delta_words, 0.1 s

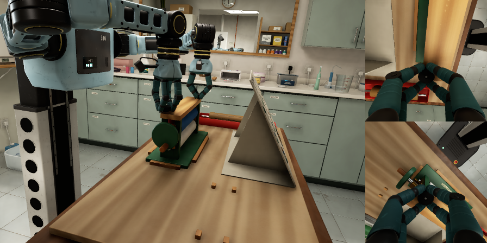R -38 159 688, 0 100 0, -46 0 89, 0, tips 20 -8 129, 19 8 129, -19 8 129, -19 -8 129. L 72 159 927, 0 100 0, -98 0 18, 2, tips 20 7 129, 19 -10 130, -19 -7 129, -19 8 129. Base. Camera 340, 2 28 96, 100 -6 0

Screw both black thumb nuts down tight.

R left 1 near 1 cw 36t499507497i500490496m500490496r500511495 L up 1 cw 37 close 2t499494497i500513495m500507496r500489495 B500500500
